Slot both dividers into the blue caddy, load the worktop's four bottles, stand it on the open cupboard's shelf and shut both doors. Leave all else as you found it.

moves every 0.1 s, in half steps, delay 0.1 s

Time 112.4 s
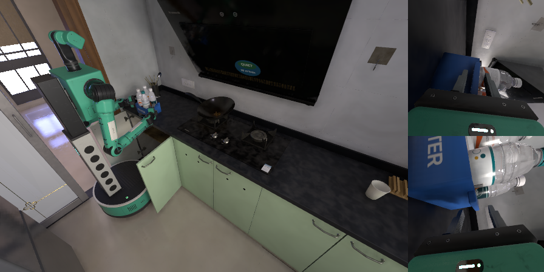C539 R374699611504499600500400499058e329705476 L335699649597500523500400500040e221705565

R500498523
R499496513
R499498503
hold
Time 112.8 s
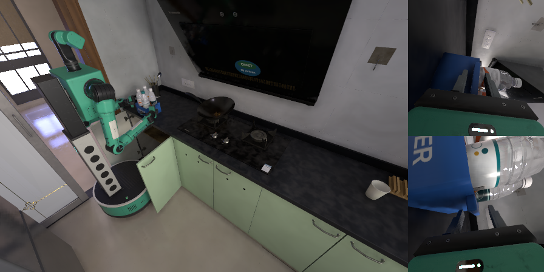C539 R375699616504499600500400499058e328706480 L335699649597500523500400500040e221705565

hold
R499498498500500500460 L499498498503500501460
R499498498500500500460
R499498498500500500460 L499498498500500500500
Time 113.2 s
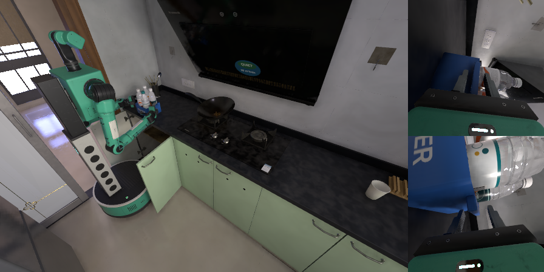C539 R375699616504500600500400500033e328706480 L335698648597500523501400499017e221705565

R499498498500500500478
hold
hold
R499498498 L499496498
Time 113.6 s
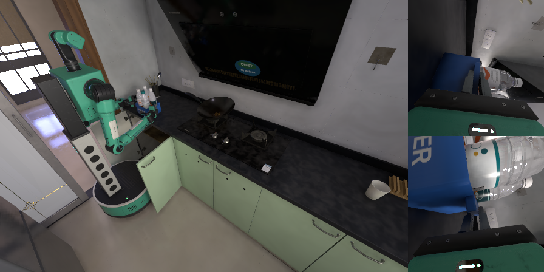C539 R375699616504500600500400500014e328706480 L335699648597500523501400500014e221705565

R499486498 L499484498e504502499
R500472494 L498470494
R499456475 L497454475
R496450450 L496450450
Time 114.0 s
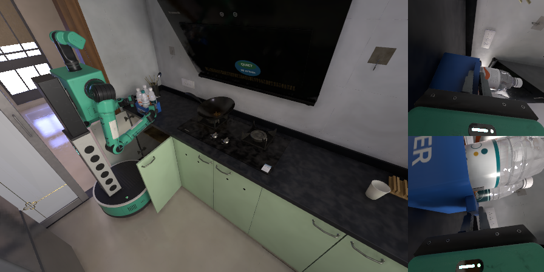C539 R375696614504501600500400501014e327706480 L335695647597501523501400500014e220705564

R496458422 L494458423499498498500
R497468409503498501500 L495466410
R500478416 L498476417
R502482437e499482442 L499482436
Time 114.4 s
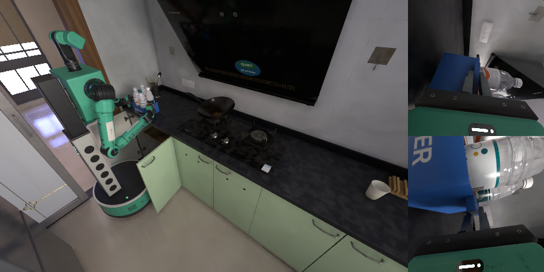C539 R374690600503501600500400501014e325704469 L335689632597501524501400500014e217703555

R500490466e499490470 L500490466
Re501496491 L498494488499500498500
R497494499502500499500 L497494499
hold
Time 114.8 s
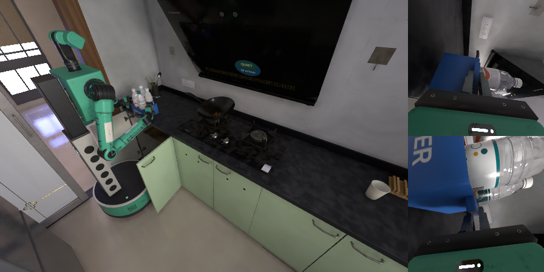C539 R374689594503500600500400500014e325701461 L335688626597500525501400499014e216701547

R499494496 B499500500
B492499500
B479497499
B463494499
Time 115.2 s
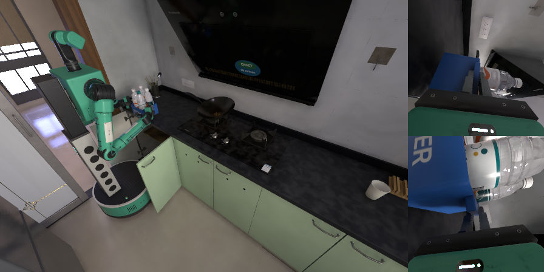C539 R374689593503501600500400501014e325701460 L334689625597501524501400500014e215701547

B451492498
B444491498
B442491498
B445491499
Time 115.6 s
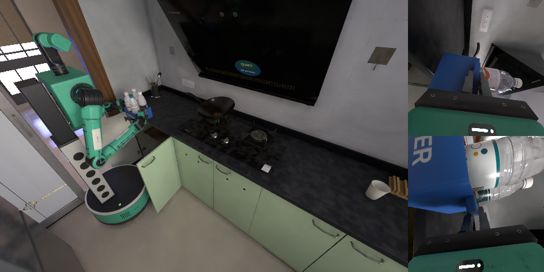C539 R361689570504500600500400500014e312701437 L322688603597500524500400499014e203701525

B453492499
B465494499
B480497499
hold
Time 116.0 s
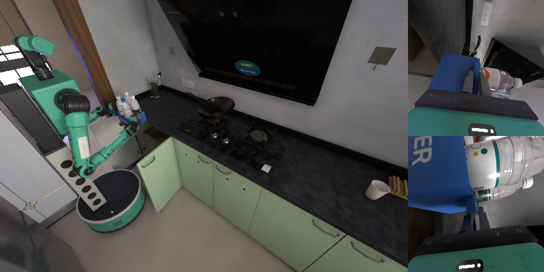C539 R354689557504500600500400500014e305701426 L315688589597500524500400499014e197701514

hold
hold
hold
hold
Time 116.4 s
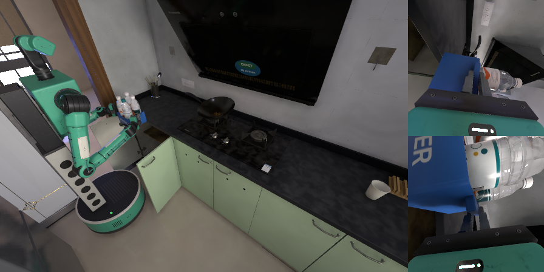C539 R355689557504500600500400500014e304701424 L315688590597500524501400499014e196701512

R496494495 L496492495
R499500498 L499498498
R500506500e501512504 L500506500e503512501
R499514498e499522503 L499514498e503522501
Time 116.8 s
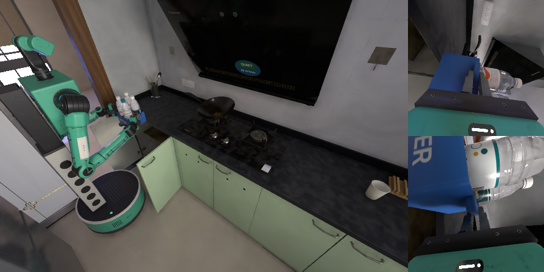C539 R354690557504500600500400500014e304701424 L315689590597500524501400499014e196701512

R497520497e499532503 L497520497e502532499
R497528497e501536502 L497526497e504536499
R497536499e501542502 L497536499e502542499
R499544498e503544501 L499544498e503544501
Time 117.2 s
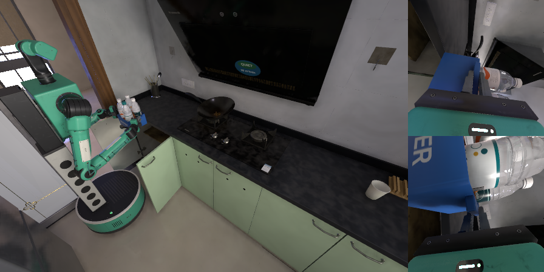C539 R354697557504500600500400500014e304709424 L315696590597500524501400499014e196709512

R499550498e504544499 L499550498e500544500
R499546496e504542499 L499546496e500542500
R497538497e500542500 L497538497e500542500
R497534497e501544502 L497534497e502544499
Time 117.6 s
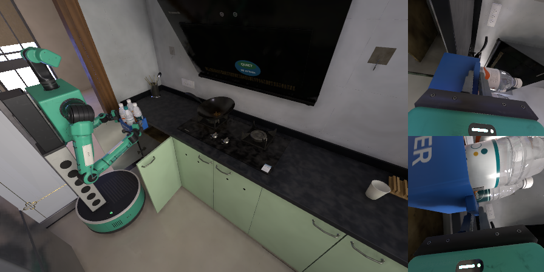C539 R354708557504500600500400500014e304718424 L315707590597500524501400499014e195718512

R497536499e501546502 L497536499e504546499
R499538498e501546502 L499538498e504546499
R499538498e501544502 L499538498e503544501
R499536498e501544502 L499536498e502544499
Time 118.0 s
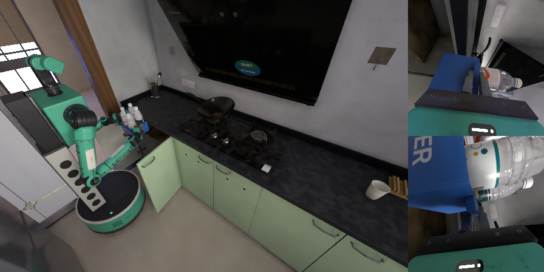C539 R354716557504500600500400500014e304725424 L315715590597500524501400499014e195725512

R497538499e501544502 L497538499e502544499
R497538499e501544502 L497536499e504544499
R497540497e500544500 L497540497e502544499
R499536496e501544502 L499538496e502544499
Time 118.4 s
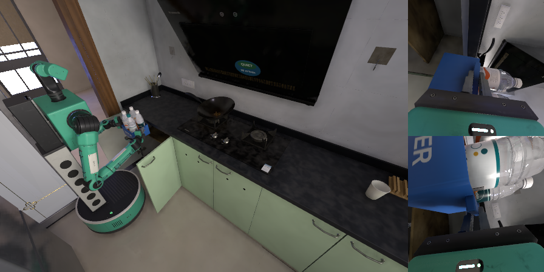C539 R354725557504500600500400500014e304734424 L315724590597500524501400499014e195734513

R499538498e501544502 L499540498e502544499
R499536498e501544502 L499536498e504544500
R497536499e501544502 L497536499e504544499
R497538499e501544502 L497536499e502544499
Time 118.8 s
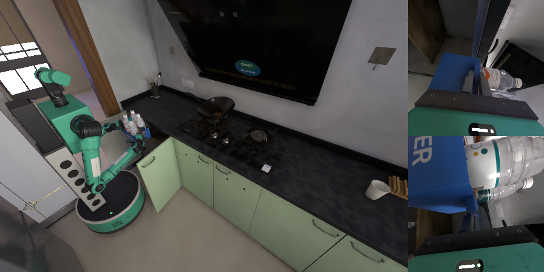C539 R354735557504500600500400500014e304745424 L315734590597500523500400499014e195745512

R499538498e501544502 L499536498e502544499
R499538498e503544501 L499538498e502544499
R499534498e501544502 L499536498e502544499
R497536499e501544502 L497536499e502544499
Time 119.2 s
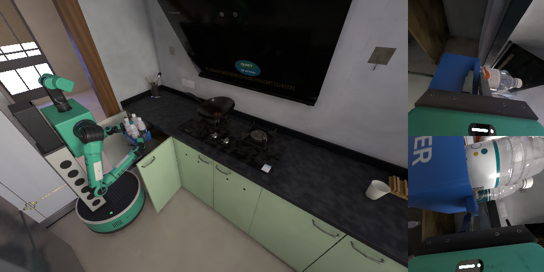C539 R354744557504500600500400500014e304754424 L315743590597500524500400499014e195754513

R497536499e501544502 L497536499e502544499
R499538498e500544500 L499538498e502544499
R499540498e500544500 L499540498e502544499
R499540498e500544500 L499540498e502544499
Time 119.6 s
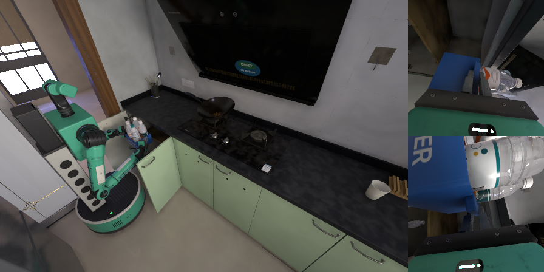C539 R354753557504500600500400500014e304763424 L315752590597500524500400499014e195763513

R497538499e500544500 L497538499e502544499
R499536498e500544500 L499536498e502544499
R499536498e501544502 L499534498e504544499
R499536498e501544502 L499536498e504544499
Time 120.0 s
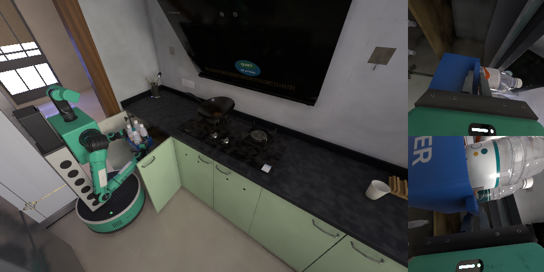C539 R354762557504500600500400500014e304773424 L315761590597500524501400499014e195772513

R497534499e501544502 L497534499e504544499
R497528499e499544503 L497528499e504544499
R499520498e500538504 L499520498e506538498
R499512498e499526503 L499512498e506526498
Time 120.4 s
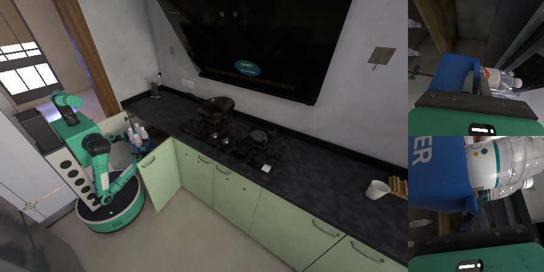C539 R354770557504500600500400500014e304781424 L315769590597500523501400499014e196781512

R499504498e500512500 L499504498e502512499
Le500502500
hold
hold
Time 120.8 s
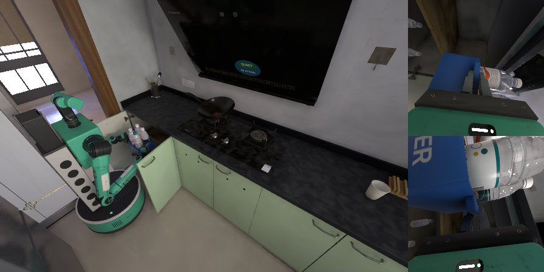C539 R354771557504500600500400500014e304783424 L315770590597500523500400499014e196783513

hold
hold
R506510515 L506510515
R517528532 L517528532
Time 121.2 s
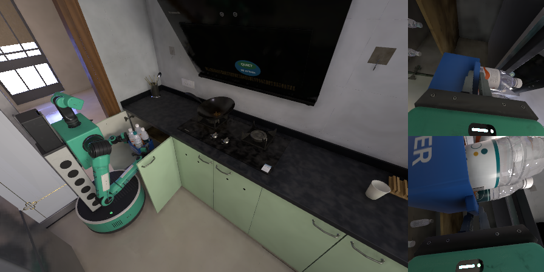C539 R355772558504500600500400500014e305783425 L316771591597500524500400499014e196783514

R526546550 L526546550
R531552559 L530554557
R535554564 L535556562
R538552565 L538554565
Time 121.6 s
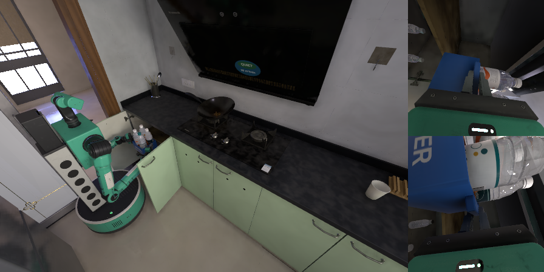C539 R360782568504500600500400500014e310786433 L321781601597500524500400499014e200785521

R543544567 L543546567
R548534569 L548534569e567512556
R556520573 L555520571
R560510571 L560512571
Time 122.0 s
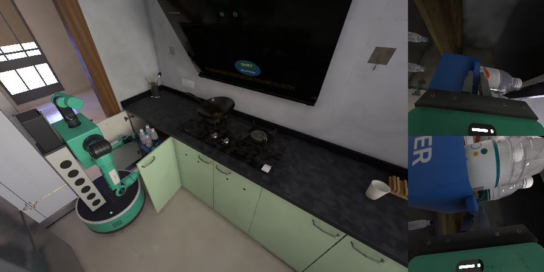C539 R371792585503500600500400500014e320789452 L332791617597500524500400499014e215789536

R562502572 L562504572
R562498572 L562502572
R562496572500502500500 L562500572
R562498571 L563500570
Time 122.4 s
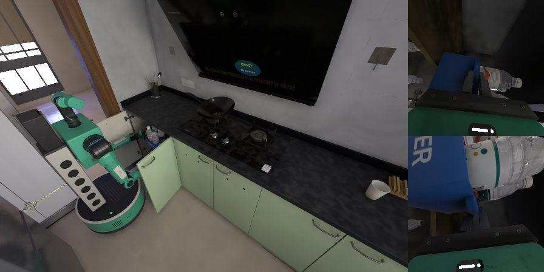C539 R383794598503500600500400500014e329788465 L343793631597500523500400500014e226788547

R563498570 L563500570
R564496572 L564498572e583470565
R562496572 L564498572
R561498569 L561500569
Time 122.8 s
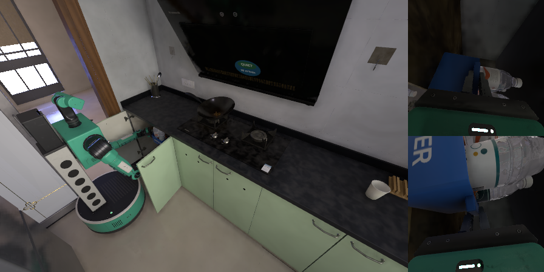C539 R396796614503500600500400500014e339783482 L357795647597500523500400500014e242784561

R550504558 L550506558
R538510543 L539512545
R523514527 L523516527
R515514516 L515516516
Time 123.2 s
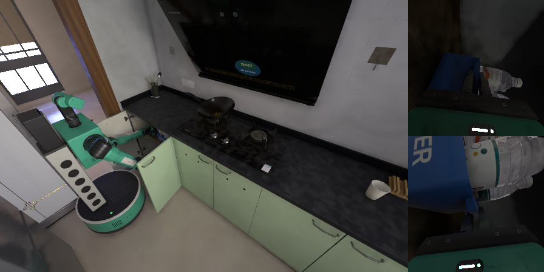C539 R406800626503500600500400500014e349773501 L367799659597500523500400500014e258774575

R507510506 L507512506
R503504501 L503506501
R497498499 L499502498
R497498499
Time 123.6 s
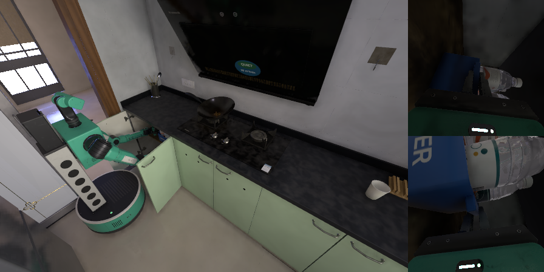C539 R407802627503500600500400500014e350771504 L368801660597500523500400500014e260772576

hold
hold
R497500499500502500526 L497506497502498499526
hold
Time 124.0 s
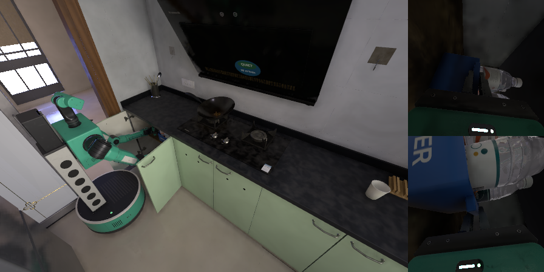C539 R407802627503500600500400500019e350771504 L368801660597500523500400500014e260771577

hold
hold
R499500481 L485496495500500500500
R498498456 L460492490
